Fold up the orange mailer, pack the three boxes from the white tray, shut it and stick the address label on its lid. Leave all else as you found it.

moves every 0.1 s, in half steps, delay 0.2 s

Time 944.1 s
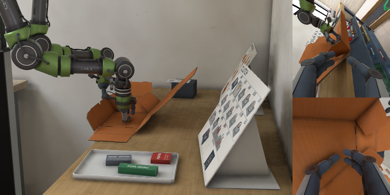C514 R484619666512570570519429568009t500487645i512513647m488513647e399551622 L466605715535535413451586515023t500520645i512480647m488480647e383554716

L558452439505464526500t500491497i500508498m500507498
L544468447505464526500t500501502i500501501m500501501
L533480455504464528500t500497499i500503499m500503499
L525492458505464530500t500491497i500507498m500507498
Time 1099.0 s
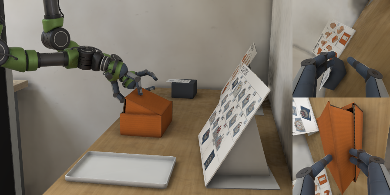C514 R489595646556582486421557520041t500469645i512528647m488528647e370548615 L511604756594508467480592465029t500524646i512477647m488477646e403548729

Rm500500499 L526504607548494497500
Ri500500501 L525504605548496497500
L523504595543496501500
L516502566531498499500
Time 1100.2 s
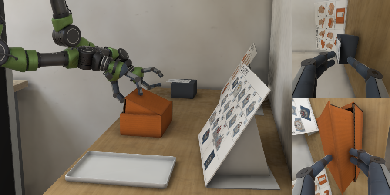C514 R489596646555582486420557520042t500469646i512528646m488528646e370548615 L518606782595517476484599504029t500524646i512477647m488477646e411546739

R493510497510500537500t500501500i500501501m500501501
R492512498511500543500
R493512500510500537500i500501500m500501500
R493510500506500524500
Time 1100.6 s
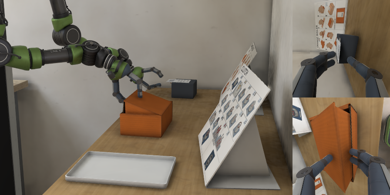C514 R488597646539591490411541522042t500470646i512529647m488529647e374548617 L518606782595517476484599504029t500524646i512477647m488477646e411546739

hold
hold
hold
R493510500503500508500 L499498498
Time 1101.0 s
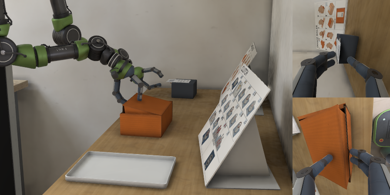C514 R488598646529595493408530523043t500469646i512529646m488529646e376548618 L518606782595517476483599504029t500524646i512477647m488477646e411546739

R490520499504498517500
R490530499504498517500
R493532500503500512500t500502499
R494526499502500506500 L499498498
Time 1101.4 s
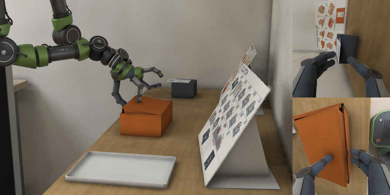C514 R487600646525597494406525523044t500468646i512529646m488529646e377548618 L518606782595517476484599504029t500524646i512477647m488477646e411546739

R496518498
hold
Rt500503500
hold
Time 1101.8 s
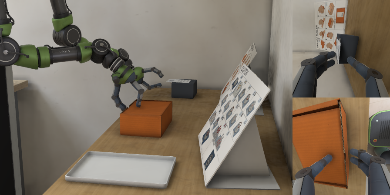C514 R486604646521598495405522523043t500469645i512529646m488529646e379548619 L518606782595517476484599504029t500524646i512477647m488477646e412546739

hold
hold
R496500498 L513496494
R494494499t500503500 L525496491
R494482499 L537496488
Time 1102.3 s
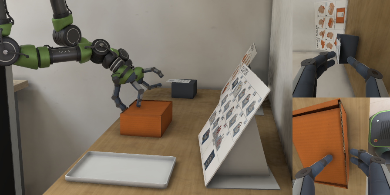C514 R486604646522597495405522523043t500469645i512529646m488529646e379548619 L518606782595517476484599504029t500524646i512477647m488477646e412545739

R497466499t500503500 L540498488
R499444498t500500501 L542498487
R503432493502502503500t500498500 L537498488
R517444463518510520500t500498500 L527496490
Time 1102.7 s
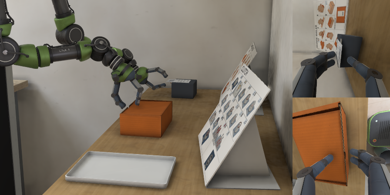C514 R486600646521598495405521523040t500472645i512529646m488529646e378548619 L526606781596517476484599504029t500524646i512477647m488477646e416544741

R536466427535518535500
R551486398548524548500
R557494386554524553500
R558494384553526556500
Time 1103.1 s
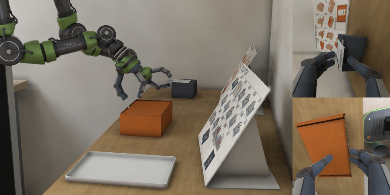C514 R489593640509599505405507531042t500470645i512529646m488529646e383547619 L529606780596517476484599504029t500524646i512477647m488477646e418544742

R556492385553526556500
R552492390549524554500
R546492398545522547500
R530492428531516533500
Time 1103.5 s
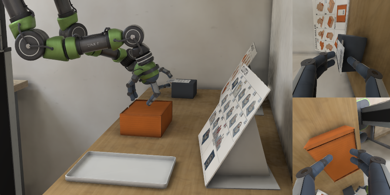C514 R500593620478589539417461540042t500470645i512529646m488529646e411540613 L529606779595517476483599504029t500524646i512477647m488477646e418544742

hold
hold
hold
hold
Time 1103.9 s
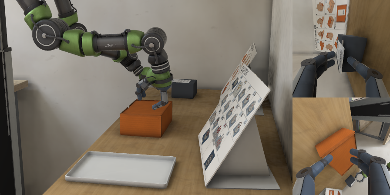C514 R504591611468579553427444539042t500470645i512529646m488529646e423533606 L529606779595517476483599504029t500524646i512477647m488477646e418544742

hold
R499500498t500505500i500496500m500495500 Lt500494500i500505500m500505500
hold
Ri500496500 Lt500494500i500505500
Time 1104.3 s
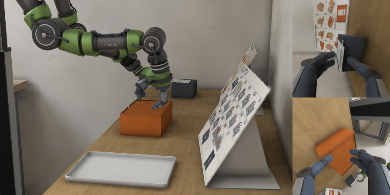C514 R504591611469579553427445540041t500471645i512529646m488529646e423533606 L529606780595517476484599504027t500523646i512478647m488478646e418544742

Rt500505500i500496500m500495500 Lt500494500i500505500m500505500
Rt500505500i500496500m500495500 Lt500494500i500505500m500505500
Ri500496500 Lt500494500i500505500
Rt500505500i500496500m500495500 Lt500494500i500506500m500505500
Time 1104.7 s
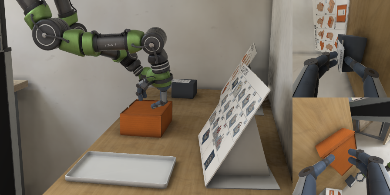C514 R504591611469579553427445540029t500477645i512524646m488523646e423533606 L529606779595517476484599504013t500515646i512484647m488484647e418544742

Rt500504500i500496500m500496500 Lt500494500i500506500m500505500
Rt500504500i500496500m500496500 Lt500494500i500506500m500505500
Rt500505500i500496500m500495500 Li500506500m500505500
Ri500496500 Li500506500m500505500
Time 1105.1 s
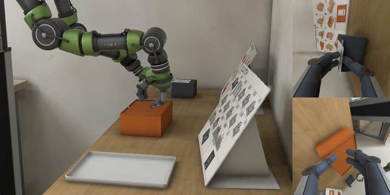C514 R504591611469579553427445540020t500482645i512520646m488518646e423533606 L529606779595517476484599504002t500509646i512490647m488489647e418544742

Rt500505500i500496500m500495500 Li500501499m500505500
Rt500505500i500496500m500495500 Lt500495498i500503498m500502499
Ri500496500m500495500 Lt500489495i500507497m500504498
Rt500505500i500496500m500495500 Lt500485492i500511495m500508495
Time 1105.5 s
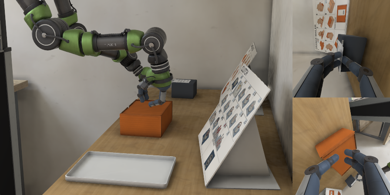C514 R504591611469579553427445540009t500488645i512515646m488513646e423533606 L529606779595517476484599504000t500507647i512492647m488492647e418544742

Rt500505500i500496500m500495500 Lm500509495
Rt500505500i500496500m500495500 Li500512495m500510495
Ri500496500m500495500 Lm500510496
Ri500496500m500497500
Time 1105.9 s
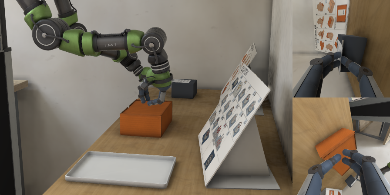C514 R504591611469579553427445540000t500493645i512510646m488507647e423533606 L529606779595517476484599504000t500505645i512492647m488492646e418544742

Ri500496500 Lt500487494
Ri500501500
Rt500504498i500498499m500496498
Rt500509496i500495498m500492497
Rt500513493i500491496m500489495
Rt500509496i500494498m500492497
Rt500502500i500500499m500498499
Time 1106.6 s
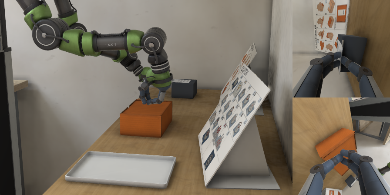C514 R504591611469579553427445540000t500497645i512506645m488504647e423533606 L529606779595517476484599504000t500505645i512492647m488492646e418544742

Rt500501500i500501500
R496498498t500501500
Rt500501499m500498499
Ri500499500
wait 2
L497492499
R498500501 L497486499
R499500503 L496474501
R501500504 L493462500
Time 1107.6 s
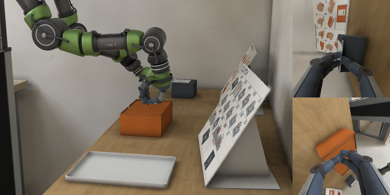C514 R504591611469579553427445540000t500496645i512506646m488504647e423533606 L529606779595517476484599504000t500505645i512492647m488492646e418544742

L487448502
R498500504m500497499 L482434502
R499500503 L477422505t500492496i500509497m500507497
R499500503 L474414500499500498500
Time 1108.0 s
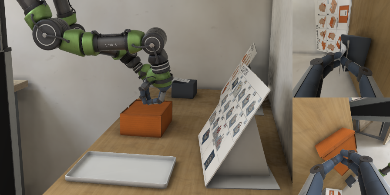C514 R504592612469579553427445540000t500496645i512506646m488504647e423532606 L528600780595517476483599504000t500504645i512493647m488492646e415545739

R499500503 L477418479487496492500
R499500503 L483428449474492486500t500490495i500509495m500508496
R499500503 L486440412473490484500t500489495i500510495m500509496
R499500503 L483446385481492489500t500488494i500511495m500510496
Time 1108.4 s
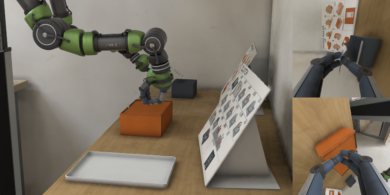C514 R504592612469579553427445540000t500496645i512506646m488504647e424532606 L525588780596516476484599503000t500505646i512493647m488492646e411546736

R499500503 L478456367493498497500
R499500503 L473464360503502505500
R499500503m500498499 L474472357508502509500
R501500504 L473478355510502512500t500492496i500508496m500507497
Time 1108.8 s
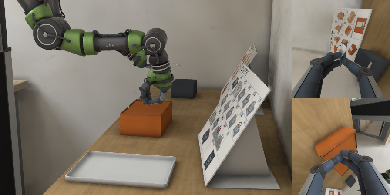C514 R504592613469579553427445540000t500496645i512506646m488504647e424532607 L522578760597508479490599490000t500505645i512493647m488493646e397548724

R501500504500498500500 L473482355509502513500
R501500504 L473486355510502515500
R499502503 L474488357507502515500
R499502503 L471490357506504513500
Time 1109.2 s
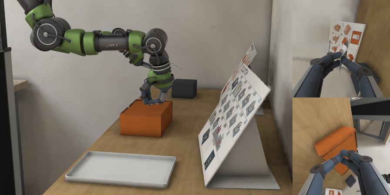C514 R505592614468579552427445539000t500496645i512506646m488504647e425532607 L518575736596517479482598496000t500505645i512493647m488493646e385547720

R499502503 L467494357
R501500504 L465496358501502502500t500490495i500509496m500508496
R499500506 L461498359498502494500t500489495i500510496m500509496
R499500506 L459498360497502488500t500490495i500509496m500508496
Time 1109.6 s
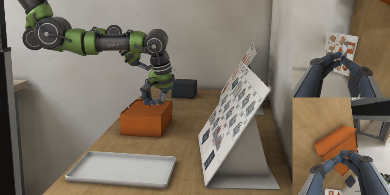C514 R505593614468579552426445539000t500496645i512506646m488504647e425532607 L514574712595524479475597499000t500505645i512493647m488493646e378546725

R499500506 L455502360495502484500t500492497i500508497m500507497
L452506360492502484500t500490496i500510496m500508497
R501500504 L453508359492500484500t500489495m500509496
R501500504 L453512359490500485500t500488494i500512495m500510496
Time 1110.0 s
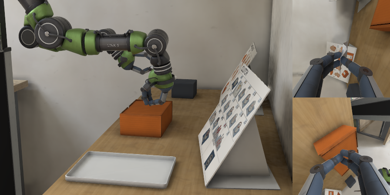C514 R505593615468579552426445539000t500496645i512506646m488504647e425531607 L508574689596518479481598498000t500505645i512493647m488493646e377545733

R501500504 L455514360489500486500m500510495
R501500504 L455518360488500489500t500489495i500511496m500509496
R501500504 L454528363494500494500t500491496i500510496m500508496
R501500504 L454536367500500500500i500509496
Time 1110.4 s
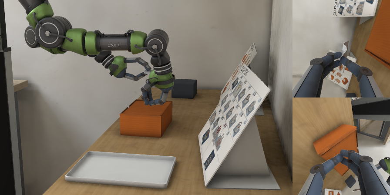C514 R506593616468579552426445539000t500496645i512506646m488504647e426531608 L500576666597508479490599493000t500505645i512493647m488493646e385546736

R499500506 L458546387514504510500t500492496m500507497
L463550410525508517500t500490496i500510496m500508497
R498500504 L474538445524508515500t500489495i500511495m500509496
Lt500488494m500510496
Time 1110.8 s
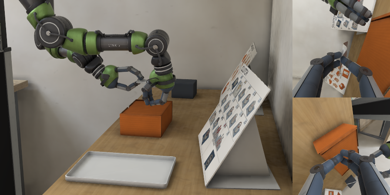C514 R506594616468579552426445539000t500496645i512506646m488504647e426531608 L494581647597508479490599493000t500505646i512493647m488493646e393548730

L494506494506502506500t500492496i500509496m500507497
hold
hold
hold
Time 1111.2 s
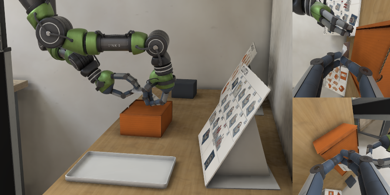C514 R506594617468579552426445539000t500496645i512506646m488504647e426531608 L491586639596517477483599504000t500505646i512493647m488493646e396548725

hold
hold
L499498503
hold
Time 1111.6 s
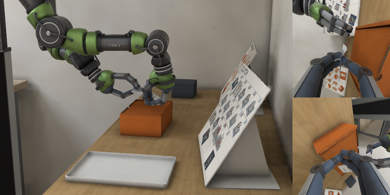C514 R506594617468579552426445539000t500496645i512506646m488504647e426531608 L491586640596518477483598504000t500505646i512493647m488493646e396548725

hold
hold
hold
L497514499
R499500506 L497530499
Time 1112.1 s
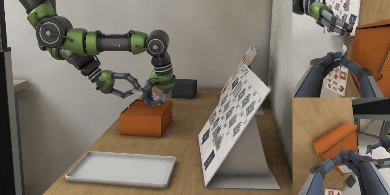C514 R506594617468579552426445539000t500496645i512506646m488504647e426531608 L491586640596518477483598504000t500505646i512493647m488493646e396548725

R507506533 L496540501501500502500
R516512568 L496540501502500506500
R521516591 L494536502505500518500
R522520596 L493530504506500532500
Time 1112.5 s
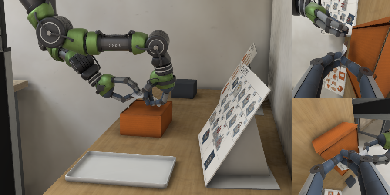C514 R507595621468579552426444539000t500496645i512506646m488504647e427531609 L491592640596519477482598505000t500505646i512493647m488493646e397548724

R516524573 L492524505510500541500
R510530548 L492520503509500544500
R504530524 L493512500506500532500
R499530510
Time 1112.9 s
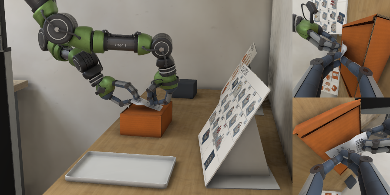C514 R511599634468579552426444539000t500496645i512506646m488504647e431528614 L490597640590538479463592509000t500505646i512493647m488493646e398548722

R497528502 L496502501502500506500
R496524501t500503499i500498499m500496498
R494522502m500494498 Lt500491496m500508497
Rm500494498 Lt500490495i500510495m500509496
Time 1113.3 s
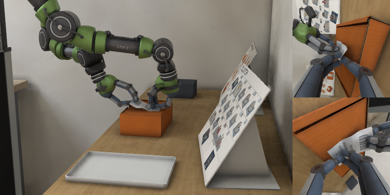C514 R511602635468579552426445539000t500499643i512508646m488505647e432527615 L490598640587545479456589510000t500505646i512493647m488493646e399548720

Lt500488495i500511495
Lt500488494m500510495
hold
Lt500489495
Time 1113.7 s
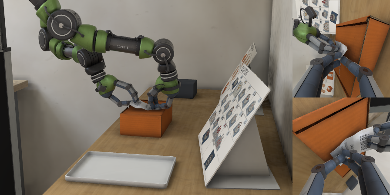C514 R512603635468579552426444539000t500501642i512510646m488506647e433526615 L490598640587545479456589510000t500505646i512493647m488492646e400548720

R491518501500500500500 Lt500495498i500505498m500505498
R491520501 Lt500500501i500501500m500500501
R491522501 Lt500502500i500498500m500498500
Lt500503500i500497500m500497500
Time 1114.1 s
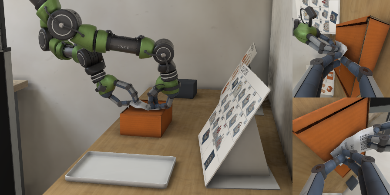C514 R512603635468579552427444539000t500501642i512510646m488506647e434525615 L490598640587545479456589510000t500505646i512493647m488492646e400548720

R489524502 L496500501t500504499i500496499m500496499
L489500502t500509499i500493500m500492500
L482498505t500509499m500495500
R489522502 L471494507t500507498i500496500m500497500
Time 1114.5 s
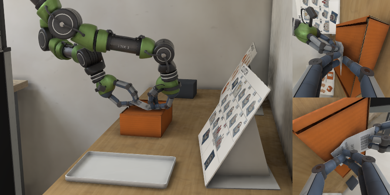C514 R512603635468579552427444539000t500502642i512511645m488506647e434525615 L489598640587545479456589510003t500510646i512490647m488489646e400548720

L461490509
L451490513
L451488513t500499498
L453486512t500496498
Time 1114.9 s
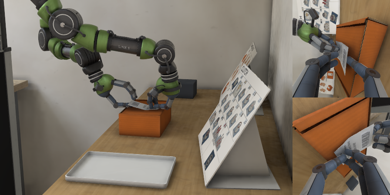C514 R511603635467578553427443538000t500505640i512519649m488509648e434525615 L486597641587545479456589510018t500521646i512485647m488485646e398548723

L461488509t500495498
Lt500494498
Ri500482495 L482494505t500493497
Lt500494498
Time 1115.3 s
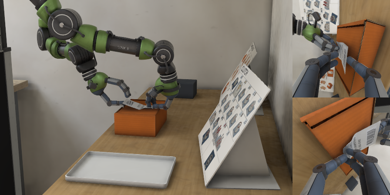C514 R511604635467578553427443538000t500506640i512521650m488511649e434525615 L480596642587545479457589510017t500519646i512485647m488485646e396548726

R497516499 Lt500494498
hold
Lt500496499
L497498499
